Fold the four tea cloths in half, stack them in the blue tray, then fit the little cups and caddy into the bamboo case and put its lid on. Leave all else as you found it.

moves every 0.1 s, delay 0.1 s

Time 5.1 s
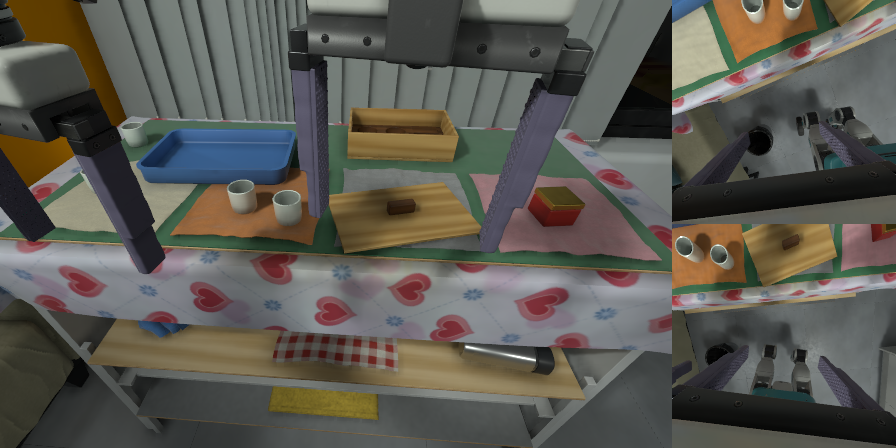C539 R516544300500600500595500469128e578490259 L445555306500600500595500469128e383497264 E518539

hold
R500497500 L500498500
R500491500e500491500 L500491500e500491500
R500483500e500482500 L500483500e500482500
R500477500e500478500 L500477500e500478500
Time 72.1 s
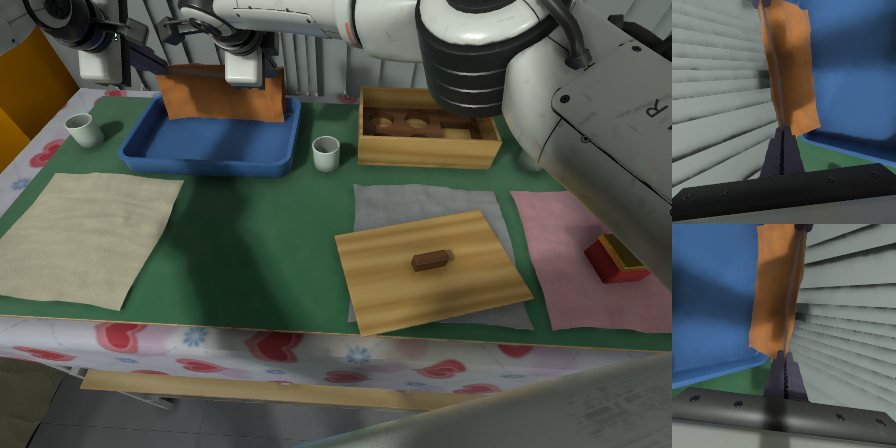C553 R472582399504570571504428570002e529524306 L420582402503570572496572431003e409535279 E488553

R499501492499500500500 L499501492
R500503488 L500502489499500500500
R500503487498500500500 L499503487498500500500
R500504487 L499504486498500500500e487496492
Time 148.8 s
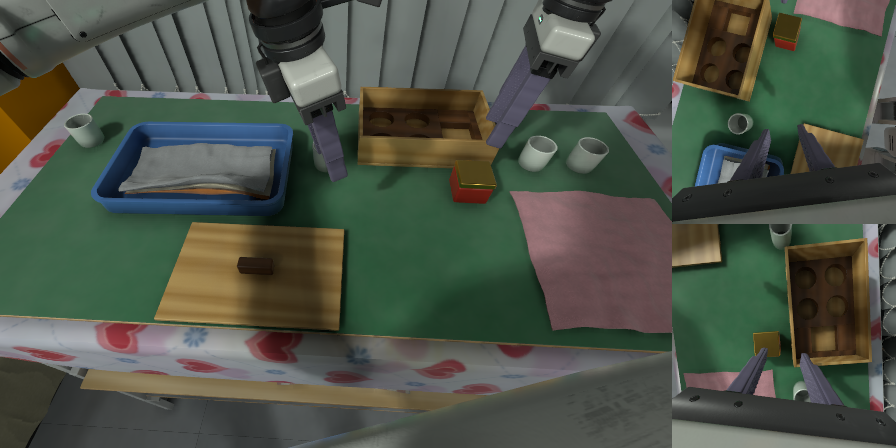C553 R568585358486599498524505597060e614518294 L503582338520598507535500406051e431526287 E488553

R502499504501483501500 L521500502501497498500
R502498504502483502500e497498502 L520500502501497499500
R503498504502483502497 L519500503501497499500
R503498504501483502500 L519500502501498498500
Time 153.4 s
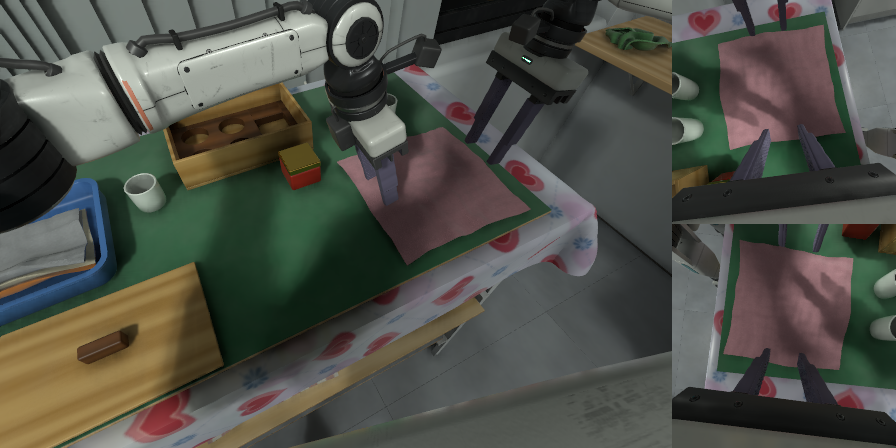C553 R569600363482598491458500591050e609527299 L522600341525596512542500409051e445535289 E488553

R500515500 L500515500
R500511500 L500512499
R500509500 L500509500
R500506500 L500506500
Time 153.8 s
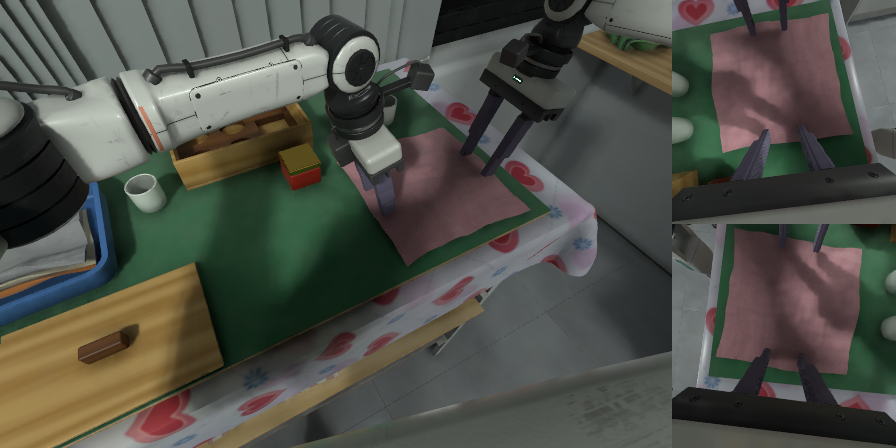C553 R569607363482598491458500591050e609529300 L522607341525596512542500409051e445539288 E488553

R500503500 L500503500
R500501500 L500501500
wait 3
R500501500 L500501500
R500502500 L501502500
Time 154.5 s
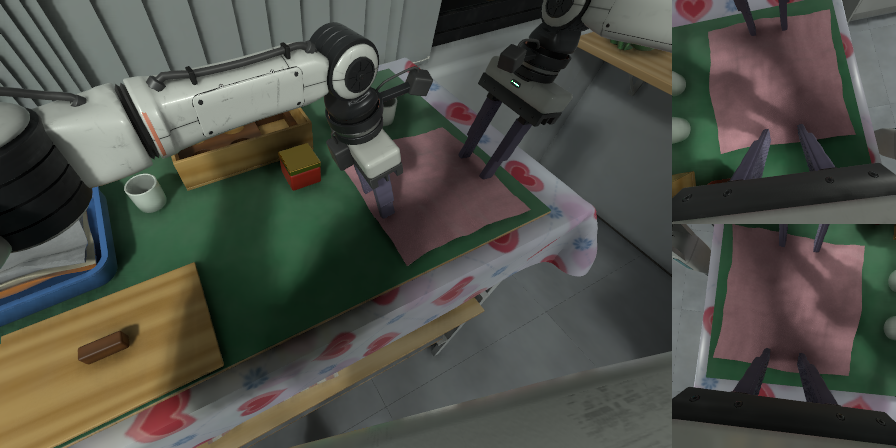C553 R569608363482598491458500591050e609529300 L522608341525596512542500409051e445540288 E488553

R500502500 L501502500
L501502500
R500501500 L500502500500500500497
R500502500 L500502500500500500509
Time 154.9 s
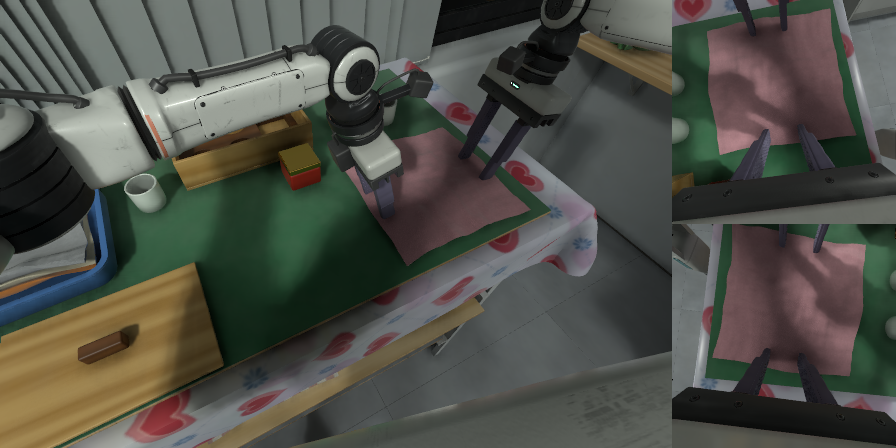C553 R569609363482598491458500591050e609530300 L522609341525596512542500409051e445541288 E488553

R500502500 L501503501
hold
hold
R499503500500500500492 L500503500500500500494
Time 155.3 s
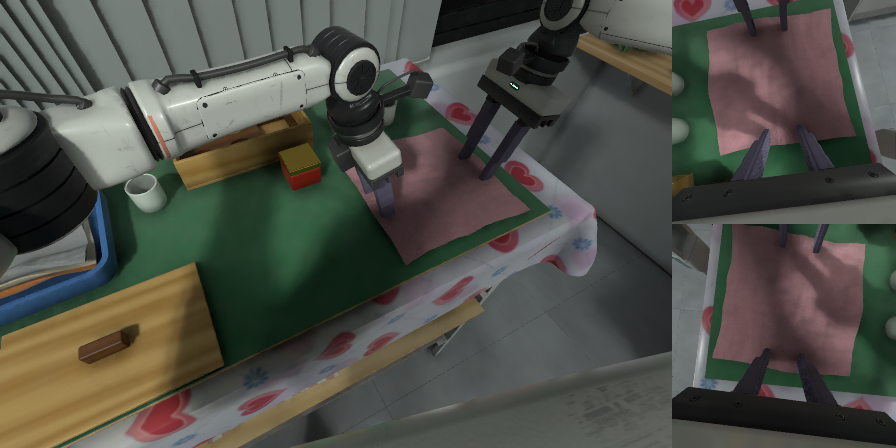C553 R569609363482598492458500591050e609530300 L522609341525596512542500409049e446541288 E488553

hold
hold
R500502500
hold
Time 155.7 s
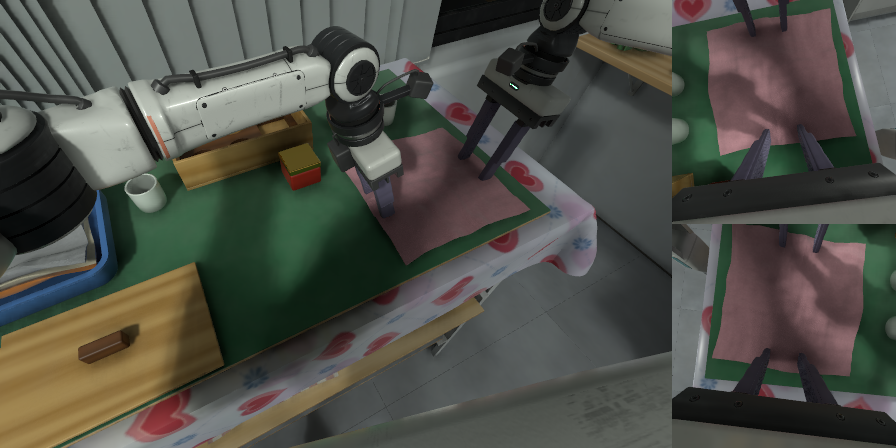C553 R569609363482598492458500591050e609530300 L522609341525596512542500409044e445541288 E488553

L500504501
R500503500500500500494 L500504501500500500493
L500503501
R500502500499500500494 L500503500500500500494
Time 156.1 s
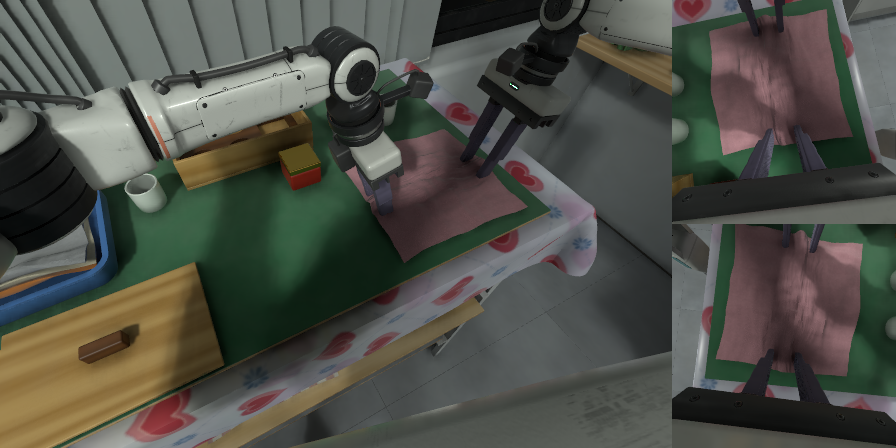C553 R569609363482598492458500591037e609530300 L522609341526596512542500409037e445541289 E488553

hold
R500503500500500500493 L500504501500500501494
hold
R500503500500500500494 L500504501500499500493
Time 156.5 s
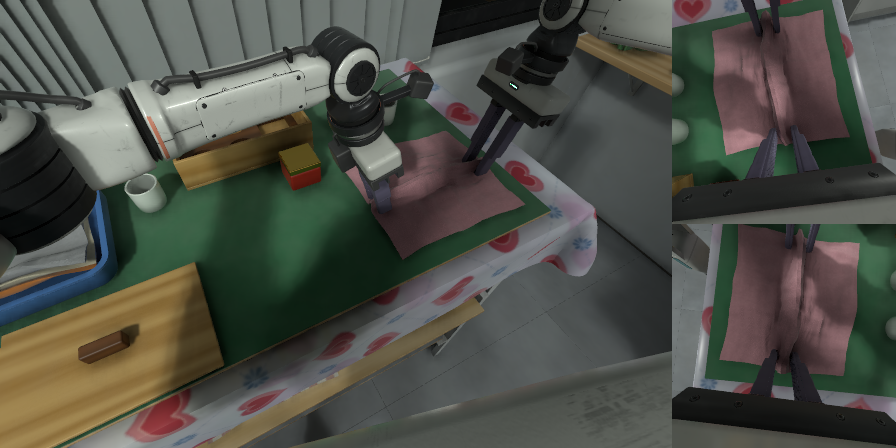C553 R569609363482598492458500591024e609530300 L523609341525596512542500409026e446541288 E488553

hold
R500503500499500500494 L499503501500500500494
hold
R500503500500500500495 L500504500500500500495
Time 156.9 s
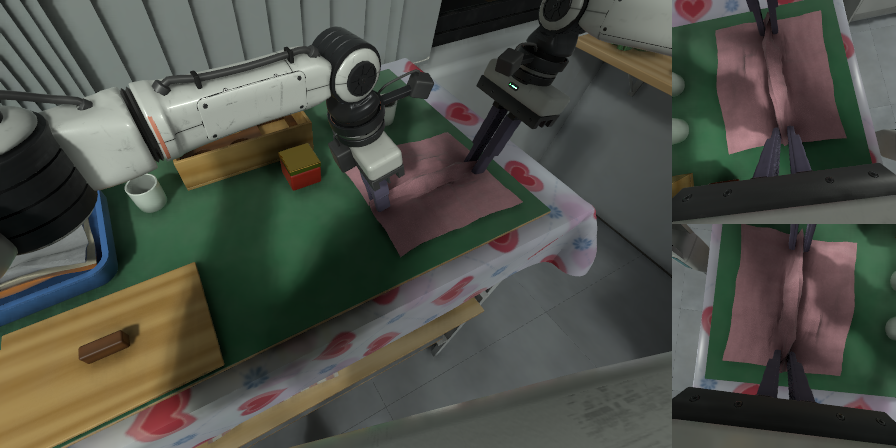C553 R569609363482598492458500591013e609530300 L523609341525596512542500409014e446541288 E488553

hold
R500503500500500500495 L499503500499500501495
hold
L500504501
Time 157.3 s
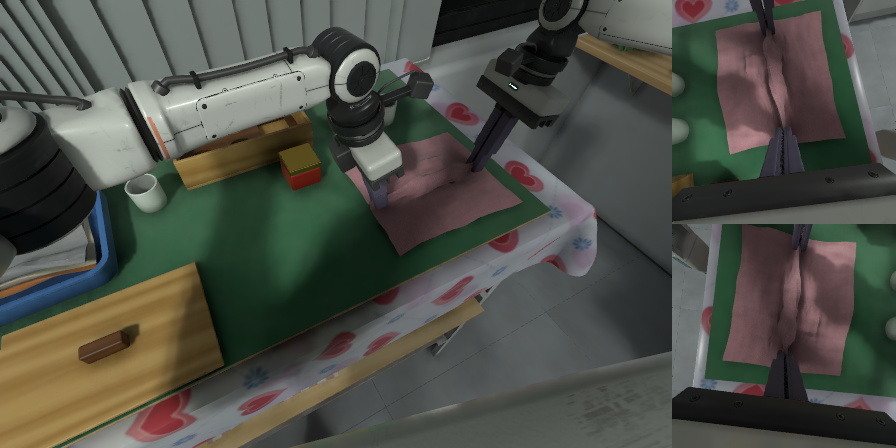C553 R569609363482598492458500591002e609530300 L523609341525596512542500409003e446541288 E488553

L500504501500500500500
hold
hold
R500502500 L499503500
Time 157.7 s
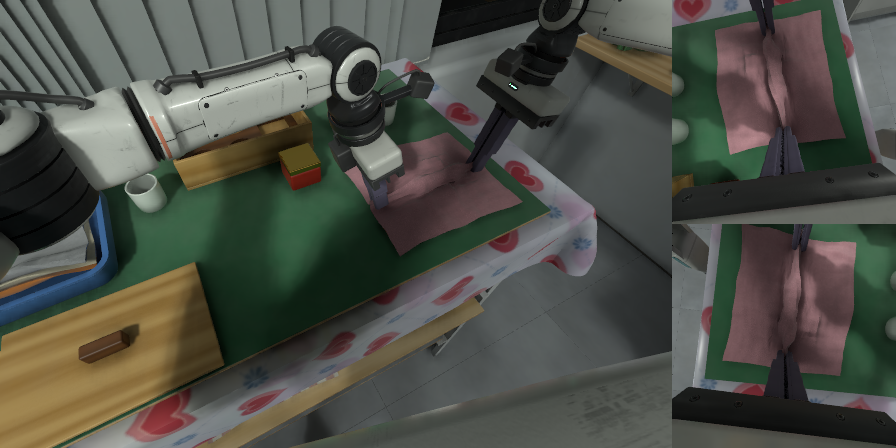C553 R569609363482598492458500591002e609530300 L523609341525596512542500409003e446541289 E488553

R500500500 L499501500
R500497500 L499497500
R500493500 L499493500
R500488500 L500488500
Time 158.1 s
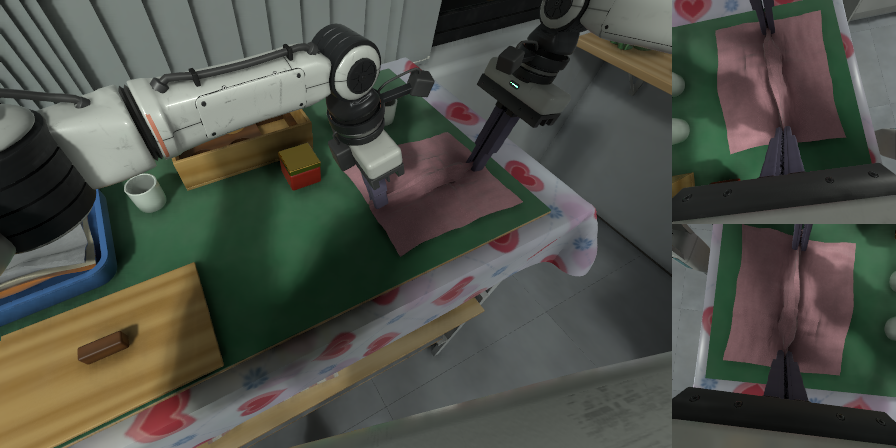C553 R569608362482598492458500591002e609529299 L522608341525596512542500409003e445541288 E488553

R500485499 L500485500
R499482499500500501500 L499483500
R499479500 L499480500501500500500
R499476500 L499476499
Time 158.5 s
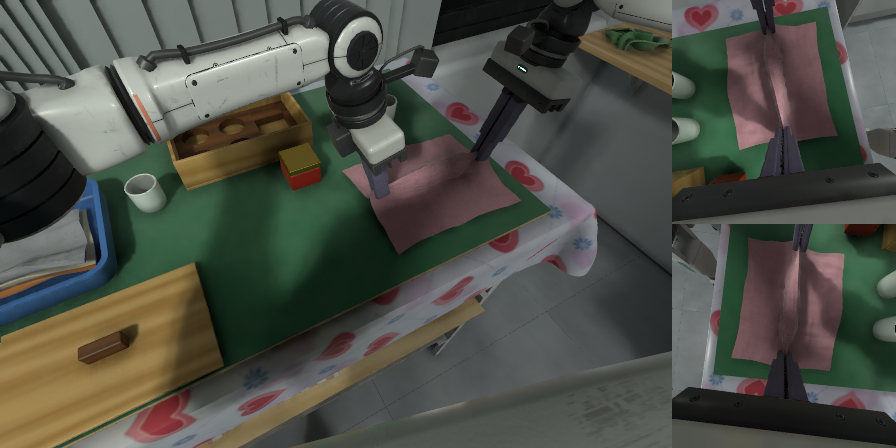C553 R568601362481598492458499591002e610527299 L522601341525596512542500409003e445538288 E488553

R499473500 L499474499
R500472499500500500500 L499472500500500501500
R500471500 L499470500
R500470500e499485497 L499470499e502481498
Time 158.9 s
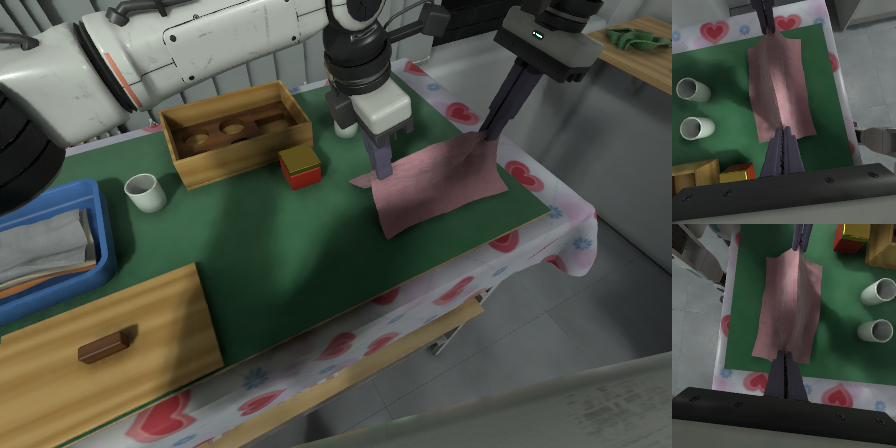C553 R568589362481598492458499591002e610524298 L522589341525596513542501409003e444532289 E488553

R499470499500500500500 L498470499501500501500
R497470499501500500500 L497470499
R495471498 L495471498
R490473496501500501500 L489474497501500500500
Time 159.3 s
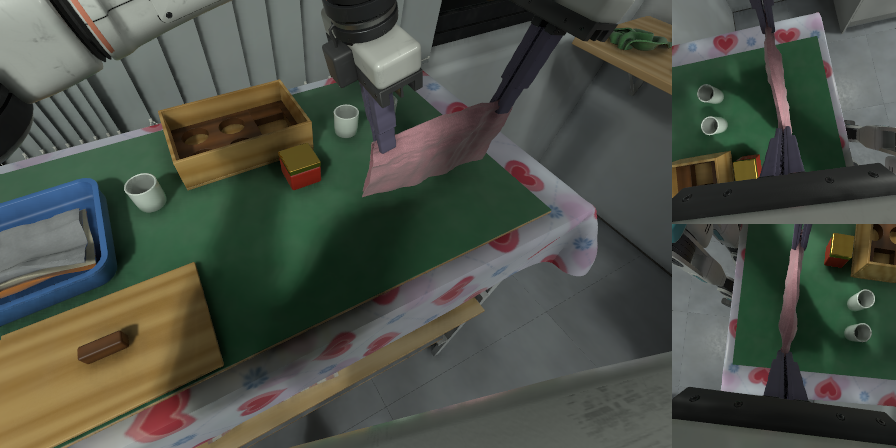C553 R567575362481598494458498591002e609518298 L521575340524596514542503409003e445524288 E488553

R483477494 L483477496
R478484492501501501500 L477484494501501501500
R474490491502502501500 L473490494502502501500
R473495490502502501500e500494498 L471495493502502501500e470497495
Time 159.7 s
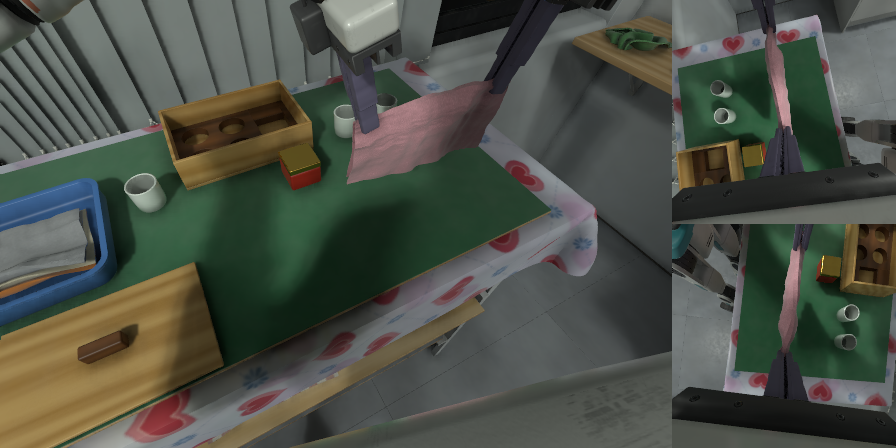C553 R559566359480598496459496591002e609515297 L512566338523596516541505409003e438520287 E488553

R472498490502502501500 L471498492502502501500e469497493
R471499490502502501500 L471499492501502501500
R471499490502502501500 L470500493501502501500
R472499490 L470500493502502501500
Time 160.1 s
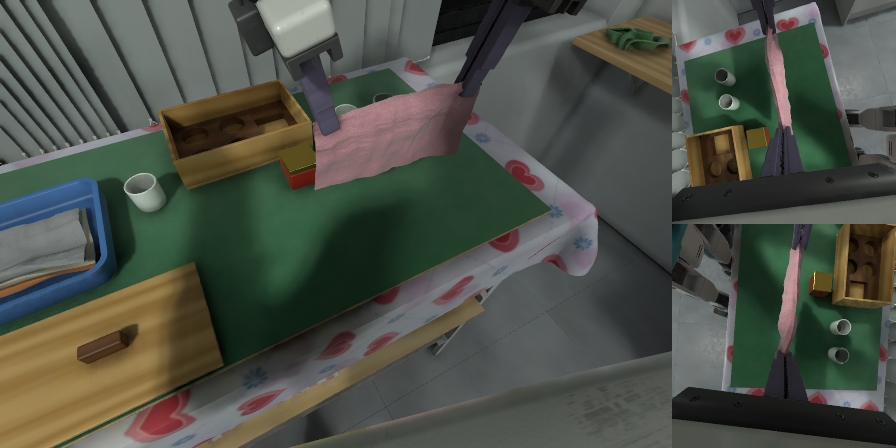C553 R547565354479598500462492592002e608512297 L500565335523596518538508408003e424519284 E488553

R472499489502501501500 L471499492502502501500
R472500489502502501500e494494502 L471499492501502501500
R472499490502502501500 L471499492501502501500
R471499490502502501500 L470499493502502501500
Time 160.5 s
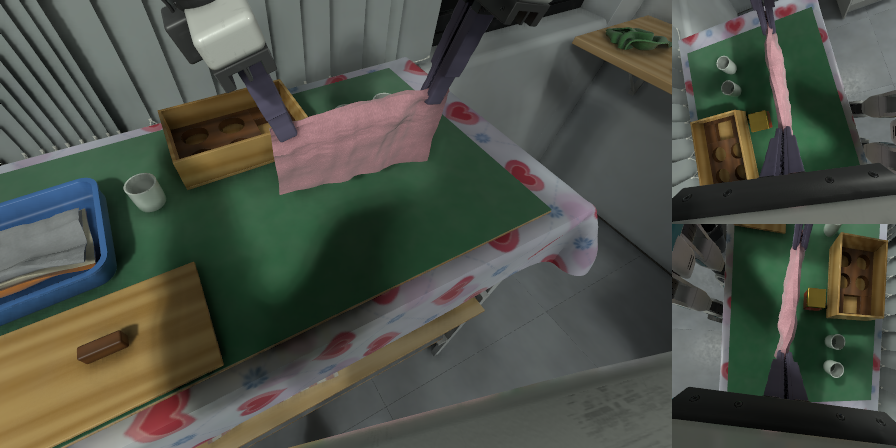C553 R534565350478597503465489593002e605511298 L486565332522595520535511407003e412520280 E488553

R471499490502502501500 L470499493
R472499489502502501500 L471499493501502501500e476500484
R472499489 L471499492502502501500
R472498490502501501500 L471499492502502501500
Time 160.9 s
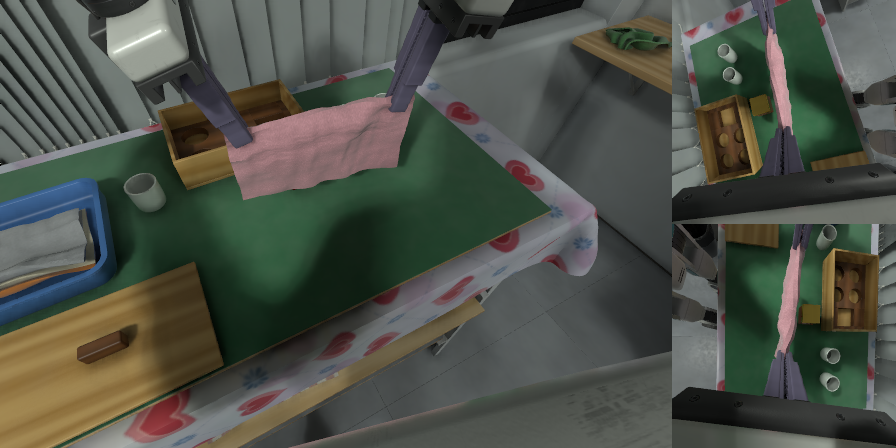C553 R522564345477597507467486594002e601509300 L473564328522595522533514407003e401522273 E488553

R472499490502502501500e486492504 L471499493501502501500
R472499490502502501500 L471500493501502501500
R472499490502502501500 L470500492502502501500
R471499490502502501500 L470499492502502501500
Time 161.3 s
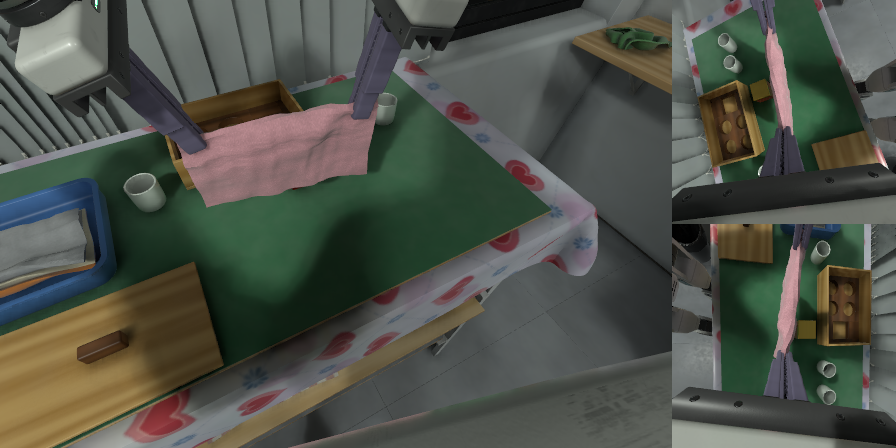C553 R509564340476597510470483594002e594506303 L460564325522594525530518406003e391523265 E488553

R472499489502502501500 L471498493
R472499489502501501500e481491503 L471499493501501501500
R472498490502501501500 L471499492502502501500
R472498490502502501500 L470499492503502501500
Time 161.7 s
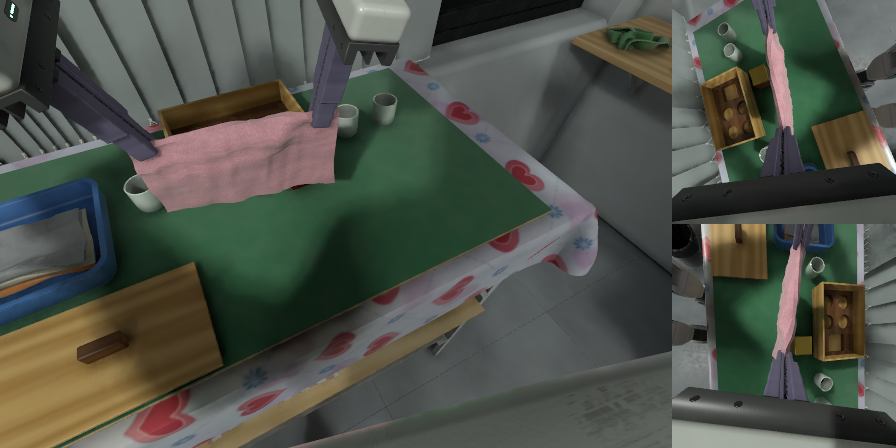C553 R496564336476596513472480594002e586503305 L447563322521594526527520406003e383525256 E488553

R472499490502502501500 L470499493502502501500e485500475
R472499490502502501500 L471499493501502501500e487502477
R472499490502502501500 L471499493502502501500e489503478
R472499489502502501500 L470500493
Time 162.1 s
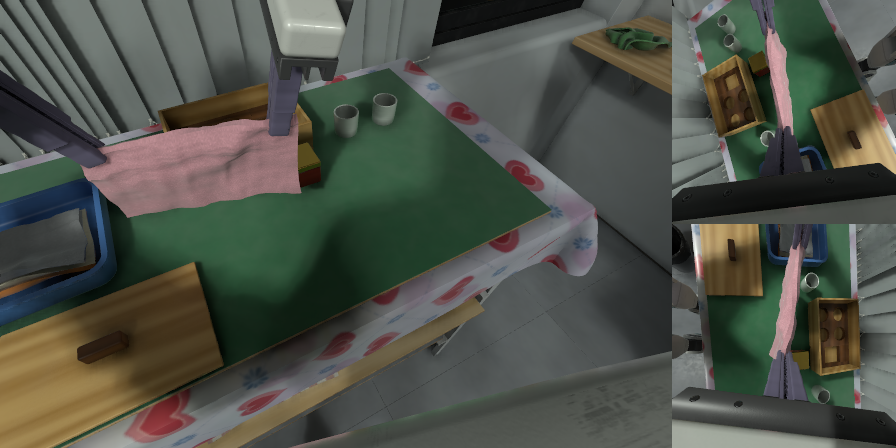C553 R484563331475595517476477594002e576500306 L434563318521593529524524406003e376527246 E488553

R472499489502502501500 L471499492502501501500
R473498490502501501500 L472499492502502501500
R475499491502501501500e476493497 L474499493502502501500
R477499492502502501500 L476499494
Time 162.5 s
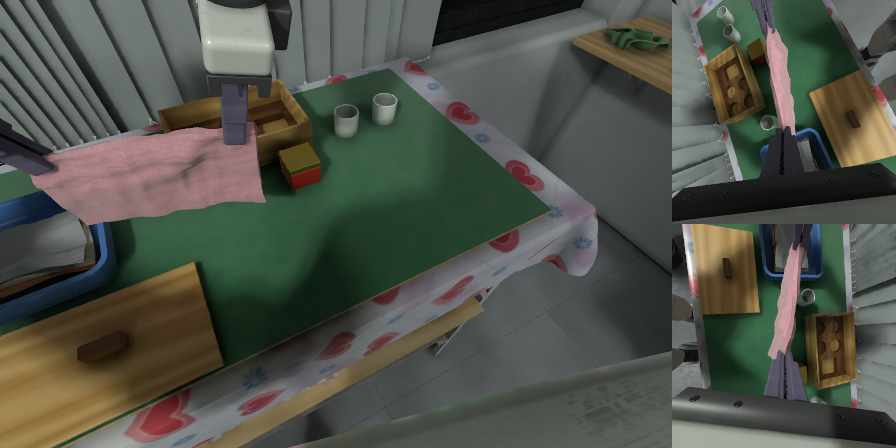C553 R472563327475595520478474594002e565498306 L421562315521592531522527406003e372528235 E488553

R480499493 L478499495501501501500
R483499494501501500500 L482499496
R486500495501501500500 L485499497501501500500
R489500496 L487500497501501500500
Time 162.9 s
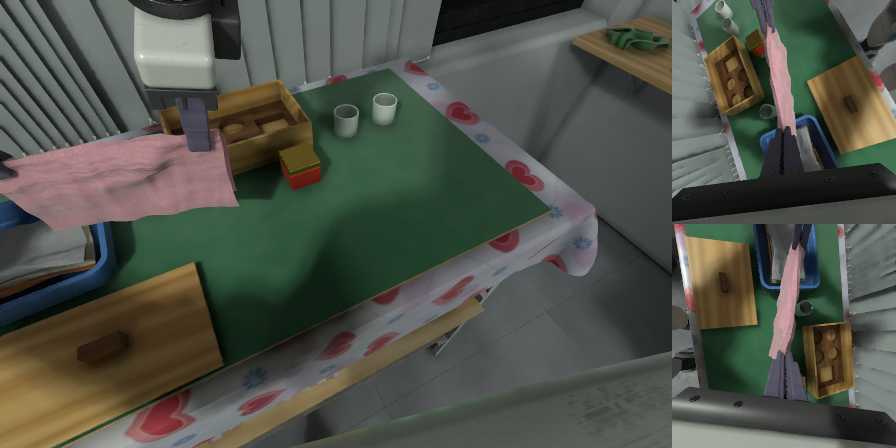C553 R462562323475594523480472594002e554496304 L412562313521592533520529406003e370529228 E488553

R491499497501500501500 L490500497
R494500498 L494500498501500501500
R497500498 L497500499
R499500499500501500500 L498500500
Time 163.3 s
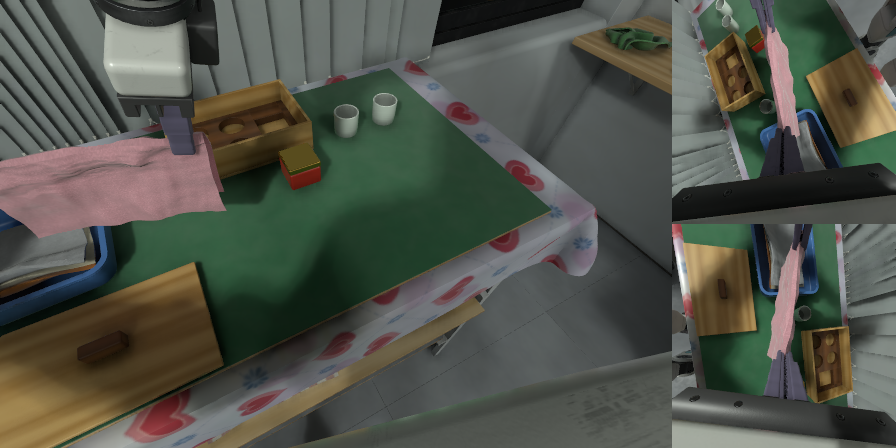C553 R459562322474594523481471594002e552496304 L409562312521592534519530407003e369530225 E488553

hold
L500500500
hold
hold
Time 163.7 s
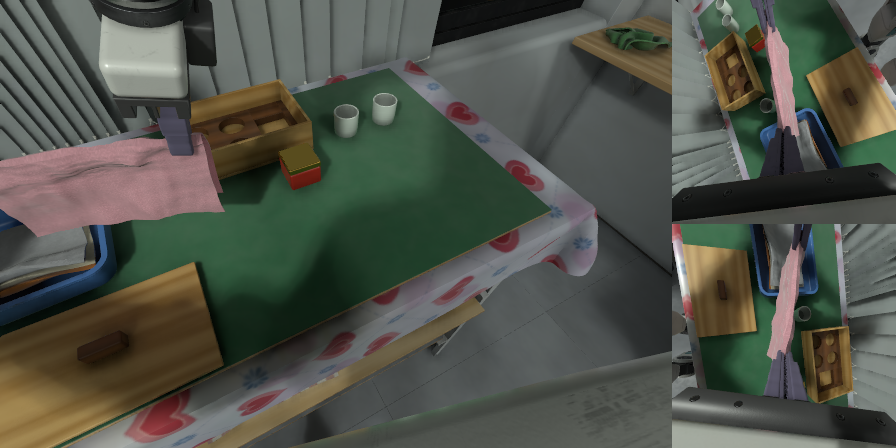C553 R459562322474594524481471594002e552496304 L409562312521592534519530406003e369530225 E488553

B500500507
B500500521
B500500538
R498500499 L498500499 B500500553
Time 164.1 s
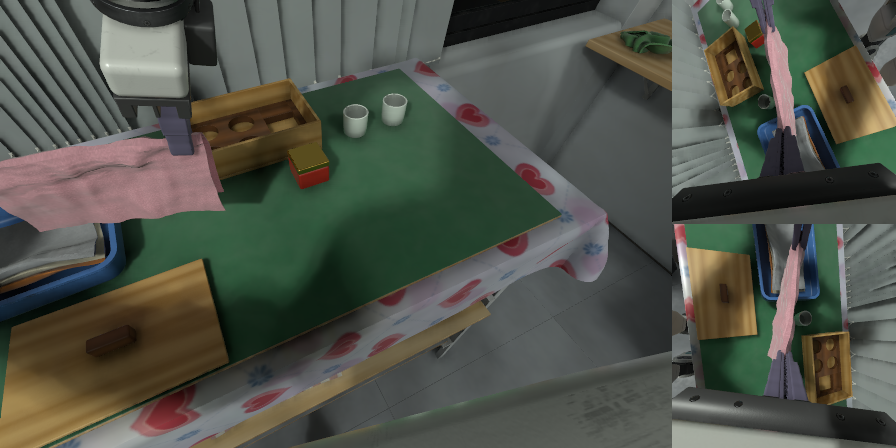C553 R459562322474594523481471594002e552496304 L409562312521592533519530406003e369530225 E488553

B500500561
L499500499 B500500562
B500500556
B500500544
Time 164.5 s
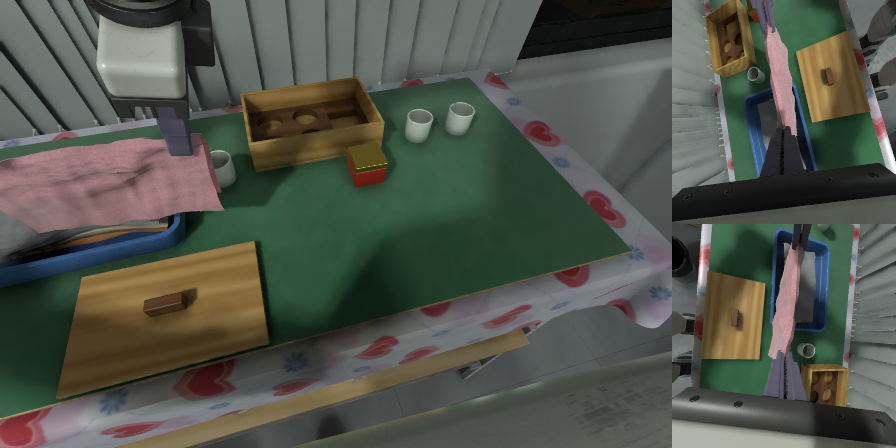C553 R459562322474594524481471594002e554496303 L408562312521592534519530407003e370530228 E488553

B500500528
L501500501 B500500511
R502500501
L501500501
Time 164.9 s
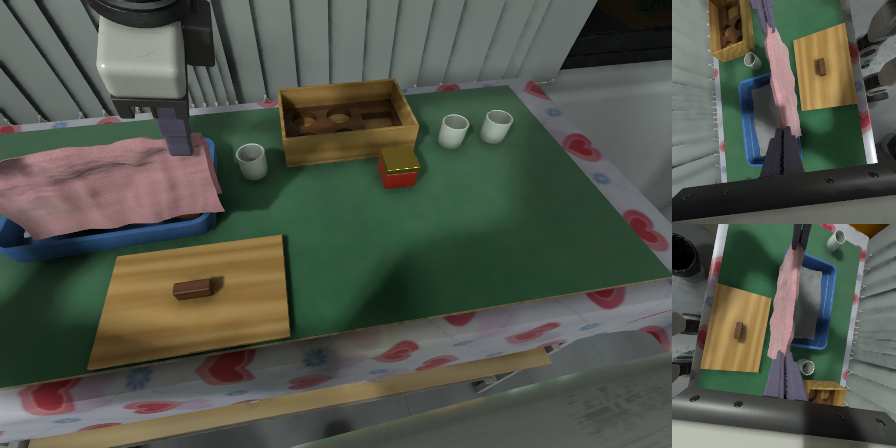C553 R459562322474594524481471594002e551496304 L409562312521592534519530407003e369530225 E488553

hold
hold
hold
hold
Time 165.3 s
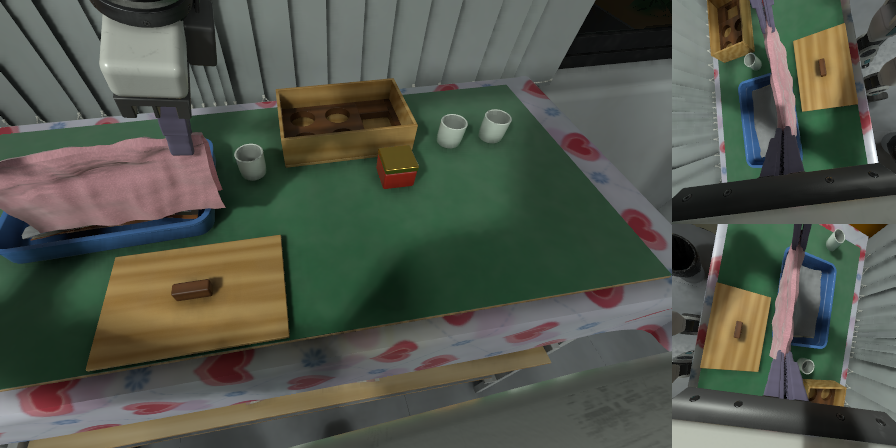C553 R459562322474594524481471594002e552496304 L409562312521592534519530406003e369530225 E488553

hold
hold
hold
L500500500
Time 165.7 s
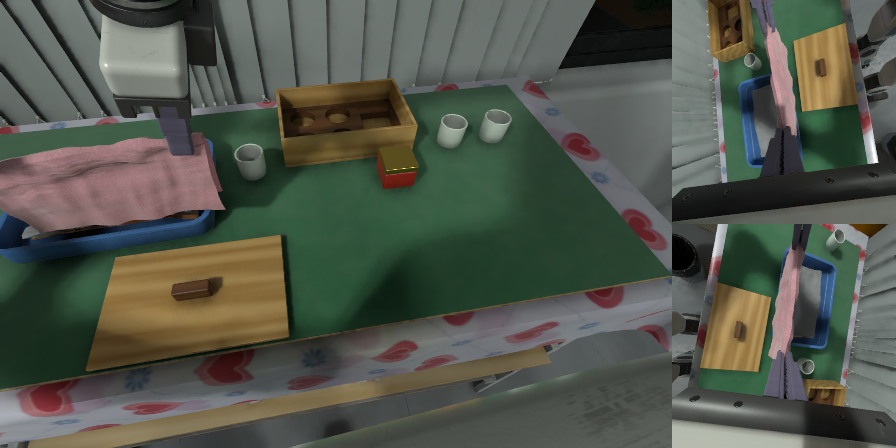C553 R459562322474594524481471594002e552496304 L409562312521592534519530406003e369530225 E488553

hold
hold
hold
R499500502 L499500502
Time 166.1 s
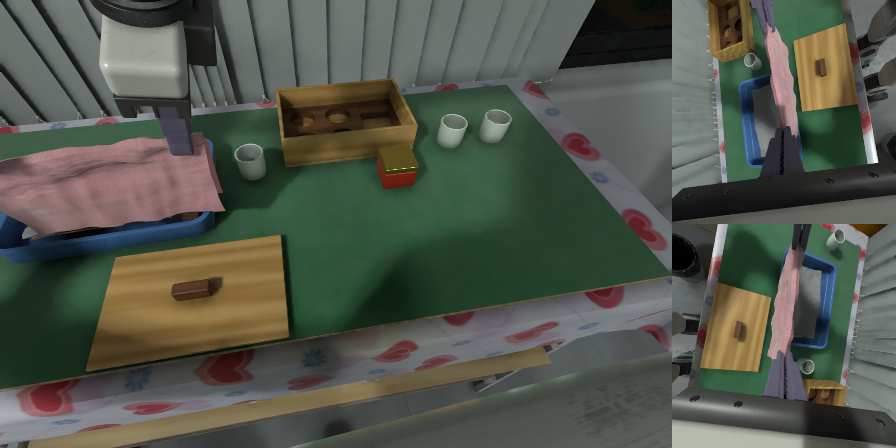C553 R459562322474594524481471594002e552496304 L409562312521592534519530406003e369530225 E488553

R497500504501500500500 L497500504501500500500
R495501508503500500500 L495501508503500501500
R493502512504500501500 L492502511504500501500
R490502516505500501500 L490502516505500501500
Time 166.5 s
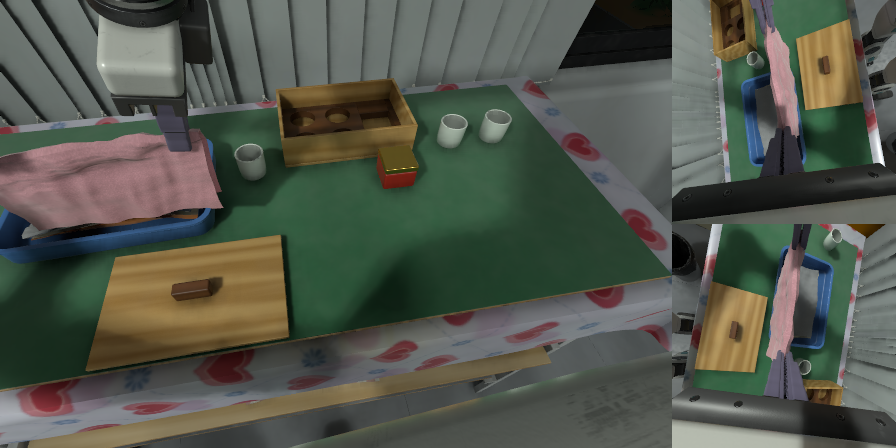C553 R458562325474593526482469593002e550496304 L407562315520591536518533407003e369530225 E488553

R488502519507500501500 L488502520506500501500
R486502522508500502500 L486502522507499502500
R485502524508500502500 L485502523508499502500
R485502525508500502500e487503498 L485502525509500502500
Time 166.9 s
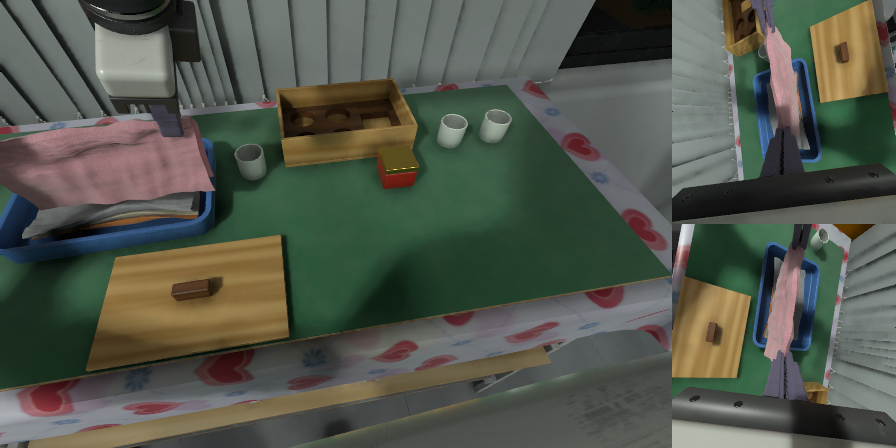C553 R452563334472589535482459590002e546498304 L402563323518588544518541411003e370531226 E488553

R485503525509500502500e487502497 L485503525509500501500
R484502524509499502500e486504498 L484503524508500501500
R484502524508500502500e486506498 L484502524508500502500
R485502525508500501500 L485502524508499502500
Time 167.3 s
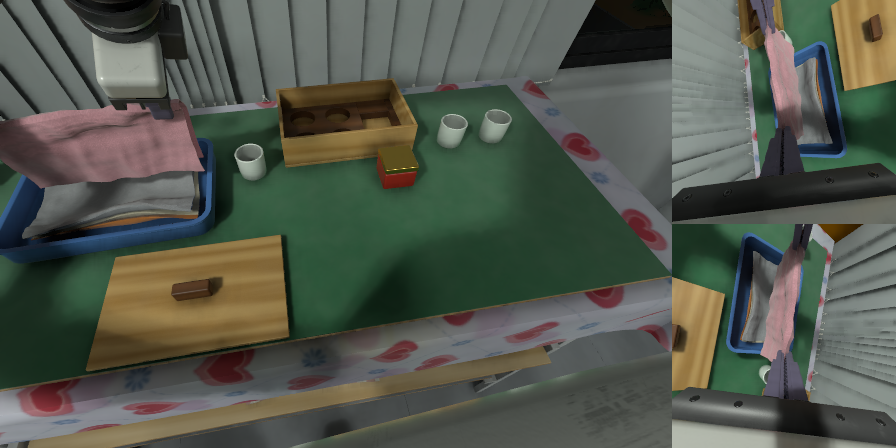C553 R445565344470584546483448584002e540500303 L395565334517582554517552416003e370533227 E488553

R485502525509500501500 L485502524508499502500
R485502524509500502500 L485502524508500502500
R485503523508500502500 L485503524508500501500
R486507522508500502500 L486507522508500501500
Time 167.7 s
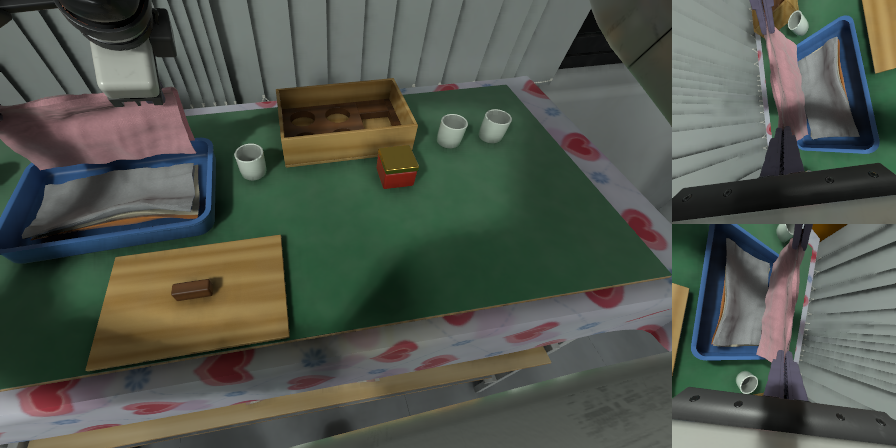C553 R438566355468577556484438577002e533504302 L388566345515576564516562423003e370535230 E488553

R488512519507500502500 L488512519507500502500
R492517512504500501500e491511499 L492517512505499501500
R497520505e494509500 L497520505
R500518501e498507501 L499518501
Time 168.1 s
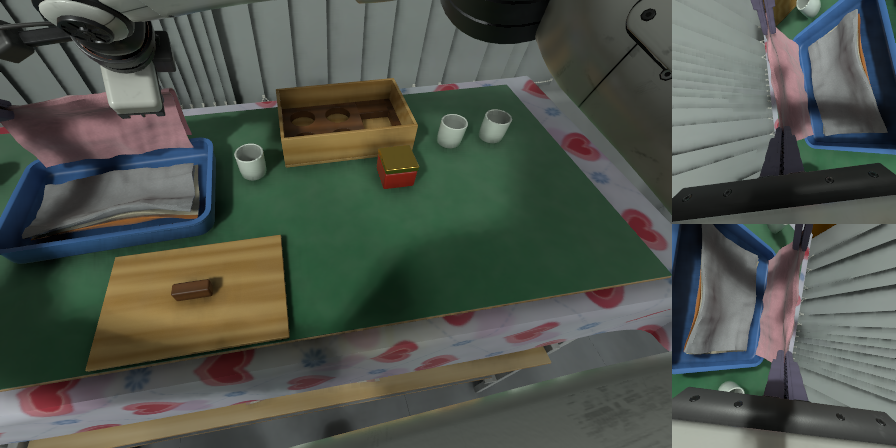C553 R434572362467572561485432572002e528509301 L384572352514570570515568428003e371538231 E488553

R500514500 L500514500e500501499
R500510500 L500510499e500500500
R500506499 L500506499e499498498
R500504498 L500504498e499500498
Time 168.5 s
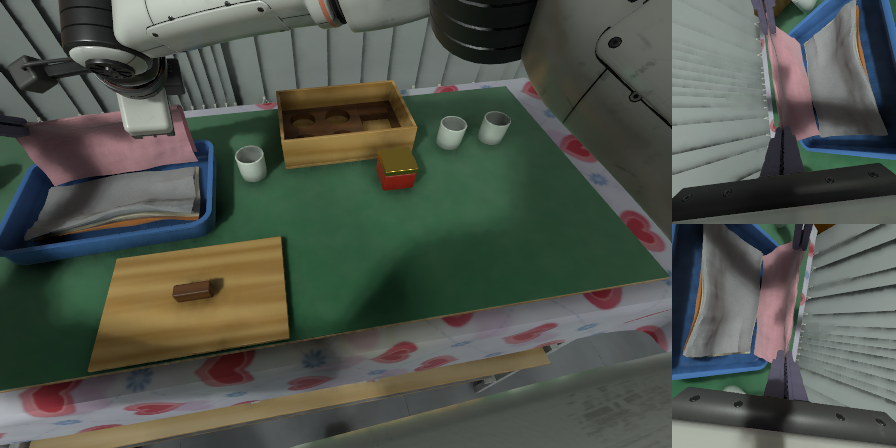C553 R434579362467572561485432572002e527512302 L384578352514570570515568428003e371540230 E488553

R501501496 L501501496
R502501492 L502502491499501500500
R503504488 L503503488
R503504487499500500500 L503504487499500500500
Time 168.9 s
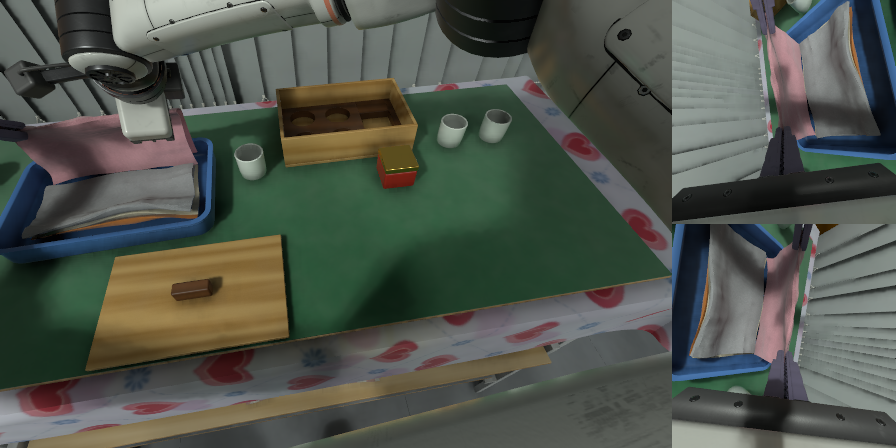C553 R435579359467572561485432572002e528511302 L384579348514571569515568428003e370539227 E488553

R503504487 L503504487
R503505487498500499500 L503505486498500499500
R503505486 L503506486
R503505486498500500500 L502506486498500500500
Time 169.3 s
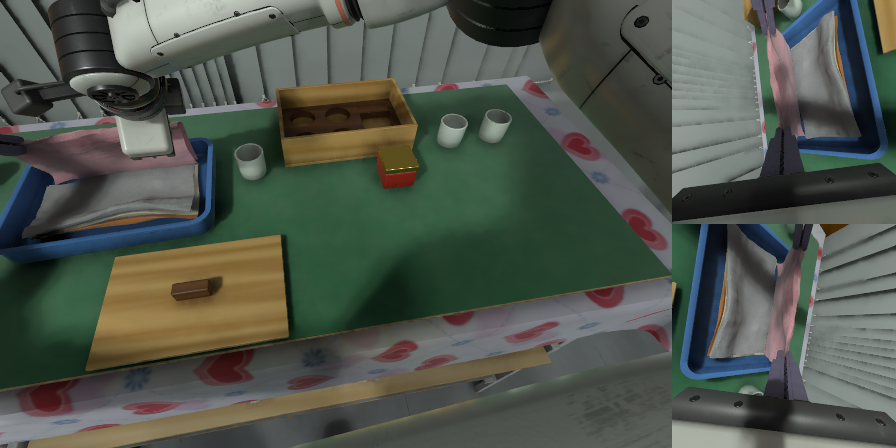C553 R436581353468574560485434573002e529510302 L386581342514572568515566427003e369539222 E488553

R503506487 L503506486
R503507487498500499500e500497499 L503507487498500500500
R502508487e499496498 L503508488498500499500
R502509487498500500500 L502508488
